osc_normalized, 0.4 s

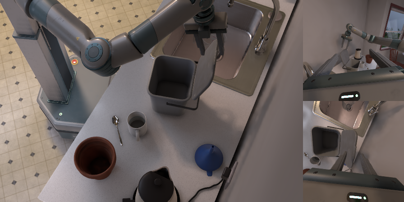R 747 -370 387, 27 -1 -96, 96 -8 27, 54. L 538 54 515, 21 -98 -7, -96 -22 18, 128. Camera 644 -1118 1390, -7 47 -88, 99 12 -2

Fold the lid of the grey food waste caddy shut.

[0.020, 0.000, -0.262, 0.002, 0.006, -0.005, 0.15, 0.000, 0.000, 0.000, 0.000, 0.000, 0.000, -1.00]
